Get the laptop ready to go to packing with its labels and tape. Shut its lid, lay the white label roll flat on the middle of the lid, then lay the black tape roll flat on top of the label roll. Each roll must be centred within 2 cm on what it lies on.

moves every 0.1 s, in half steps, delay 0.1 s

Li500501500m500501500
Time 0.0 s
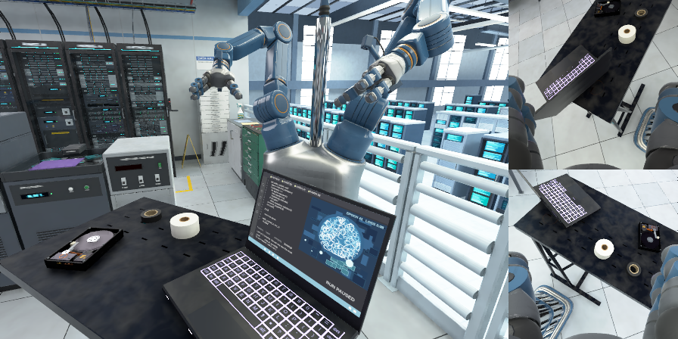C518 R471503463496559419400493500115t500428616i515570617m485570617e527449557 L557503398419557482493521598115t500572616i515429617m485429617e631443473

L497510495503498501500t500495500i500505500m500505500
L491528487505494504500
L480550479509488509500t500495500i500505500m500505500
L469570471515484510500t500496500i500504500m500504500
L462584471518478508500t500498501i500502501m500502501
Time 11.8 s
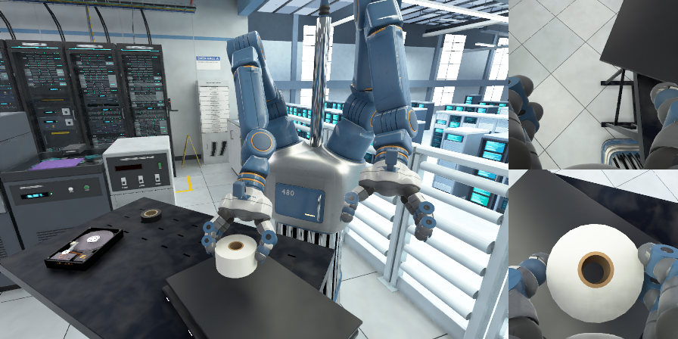C518 R496572350482573434403500526072t500454616i515547618m484549617e501480440 L561557354469570436410500544104t500564616i515437617m485438617e575452427

R522544470
R507544487
R501532497t500519497i499484498m501482498
R498518501t500509499i500492499m501491499
R501508502t500499500i500499500m500499500
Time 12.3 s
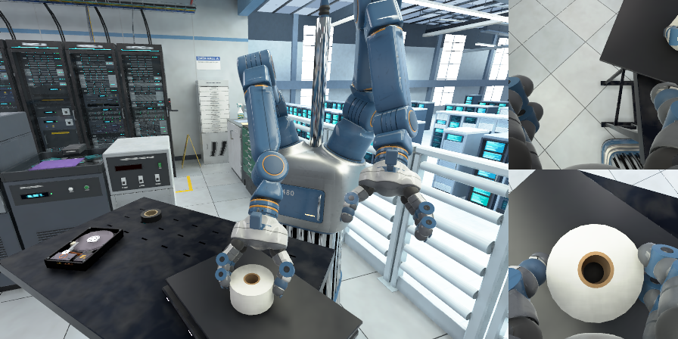C518 R500583344484572433403500524072t500453616i515547618m485549617e503490436 L561558354469571436410500544104t500564616i515437617m485438617e575452427

Ri500501500m500501500
Rt500499500i499502500m499502500
Rt500499500i499503500m499502500
Rt500497500i499504500m499503500
Rt500489500i500509500m500509500
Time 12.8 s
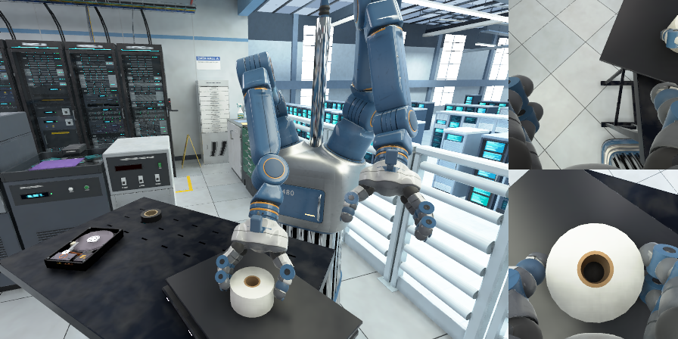C518 R500583344484572433403500524077t500451616i516550617m484551617e503490436 L561557354469570436410500544104t500564616i515437617m485438617e575452427

Rt500487500m500509500
Rt500491500m500506500
Rt500496500
R501488506
R503470514
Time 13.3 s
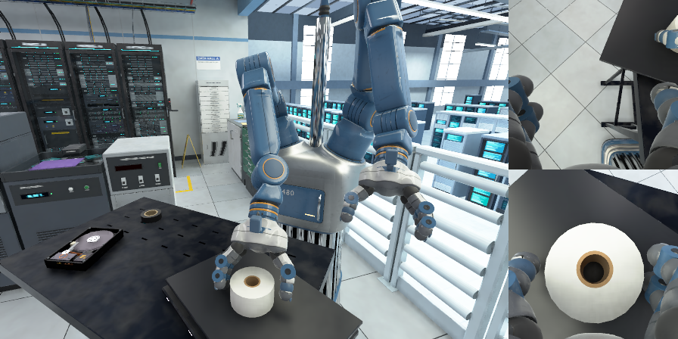C518 R500583344484572433403500524096t500440616i516558618m484559618e502489436 L561557354469571436410500544104t500564616i515437617m485438617e575452427

R505448527
R506428537
R496430548t500505500i500496500m500495500
R476450558501504502500
R454476567503508501500t500505500
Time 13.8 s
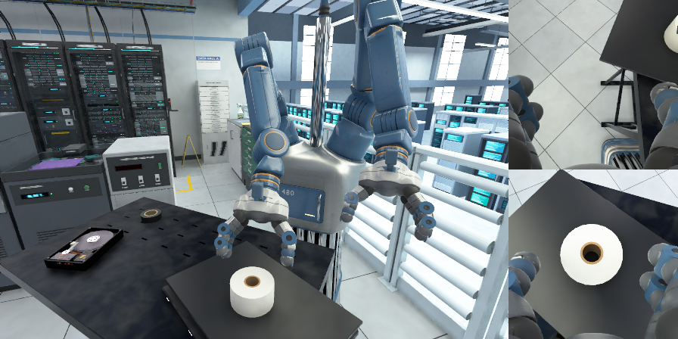C518 R500568353483572433403500524093t500441616i516557617m484557617e499473446 L561557354469570436410500544104t500564616i515437617m485438617e575452427

R438498574503510501500t500505500i500496500m500496500
R428510577504512503500t500501500i499500500m501500500
R426512578504512503500t500506500i500495500m500495500
R429512579501512502500t500499500i499500500m501500500
R429510579501512502500t500499500
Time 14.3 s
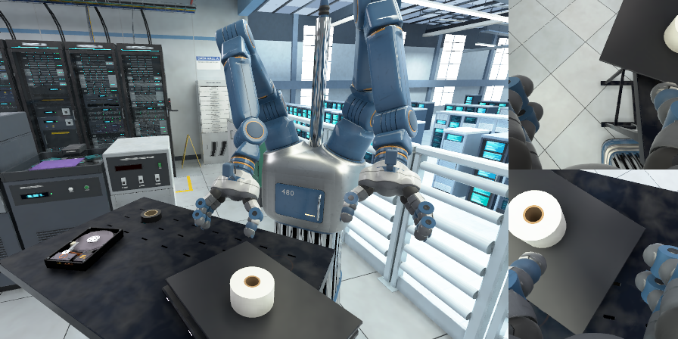C518 R482568374475573436406497534083t500447616i515553617m485553617e484467457 L561558354469571436410500544104t500564616i515437617m485438617e575452427

R427510580503512501500i500501500
R426512578503512501500m500501500
R428512577504512503500
R429512579504512503500
R429512579503512501500
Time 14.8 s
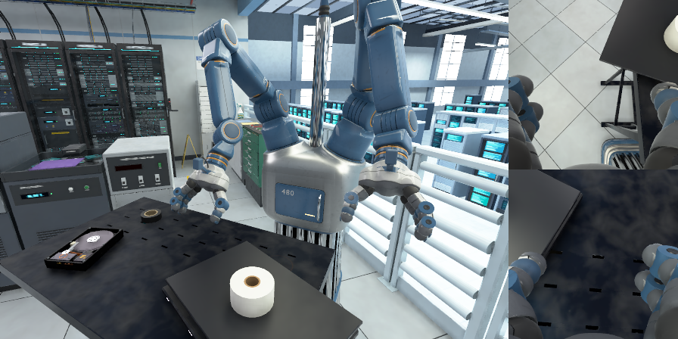C518 R462571396467574441410495544085t500445616i515553617m485553618e471465469 L561557354469571436410500544104t500564616i515437617m485438617e575452427

R426512578501512502500
R426512578502512504500
R427510580503512501500
R429512579503512501500
R428510577503512501500
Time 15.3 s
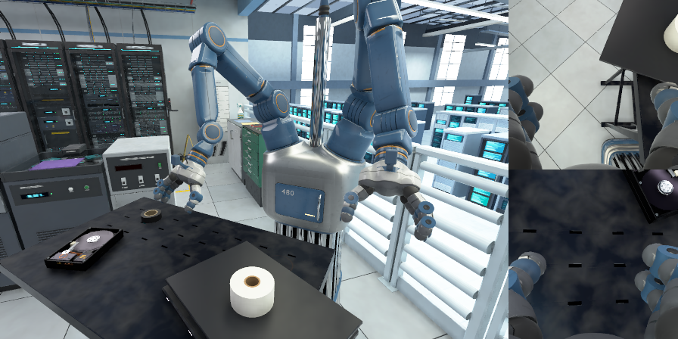C518 R441574418460574447416493554085t500445616i515553617m485553618e462465483 L561557354469571436410500544104t500564616i515437617m485438617e575452427

R430510576503512501500
R434510572503510501500
R447510558503508501500
R463506540501506502500
R478502523501504502500
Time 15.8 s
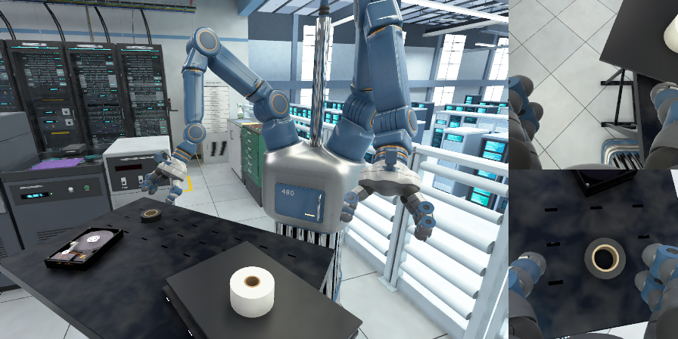C518 R424577436454575452422491561085t500445616i515553617m485553618e456466494 L561557355469570436410500544104t500564616i515437617m485438617e575452427

hold
hold
R500500500
R495510496
R490524490
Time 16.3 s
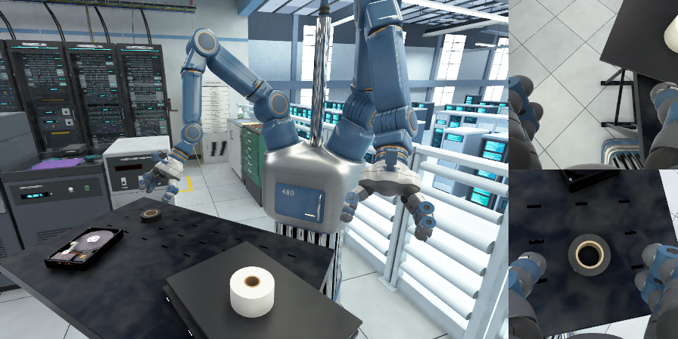C518 R422578438453575453422491562085t500445616i515553617m485553618e456467494 L561557354469570436410500544104t500564616i515437617m485438617e575452427

R485534485
R484538483
R487536484
R490532490t500503500i500497500m500498500
R492528493t500508500i500492500m500492500
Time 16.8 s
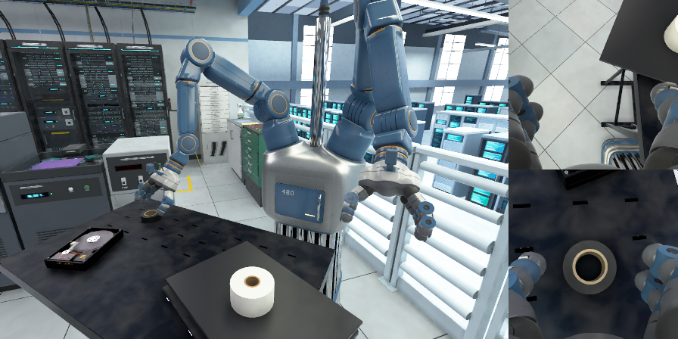C518 R418587434453575453422491562085t500445616i515553617m485553618e450476489 L561557354469571436410500544104t500564616i515437617m485438617e575452427

R494522494t500512500i500488500m500488500
R498512496t500512500i500488500m500488500
Rt500512500i500488500m500488500
Rt500502500i500498500m500498500
Rt500509499i500493499m500493499
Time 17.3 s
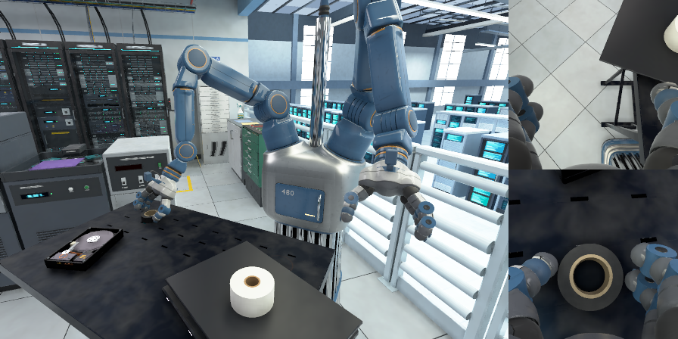C518 R417591433453575453422491562059t500459616i515540618m485540618e449479487 L561557354469571436410500544104t500564616i515437617m485438617e575452427

Rt500501500i500496500m500499500
Rt500507499i500494499m500494499
Rt500512497i500491498m500488498
R501496502t500517494i500488496m500484496
R501482502t500514495i500491497m500485496
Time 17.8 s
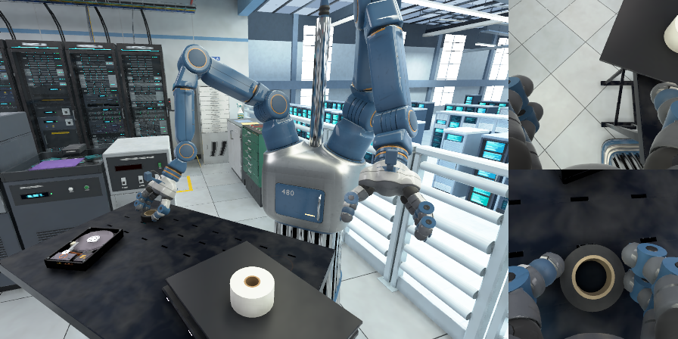C518 R417591433453575453422491562049t500464615i515531616m484540618e449479487 L561557354469571436410500544104t500564616i515437617m485438617e575452427

R500468500t500512497i500494499m502485497
R504454495t500507499i500500501m503487498
R510444490t500504500i500503502m504488498
R512452489t500502500i500505502m503490498
R510468490t500501500i500505501m503491498
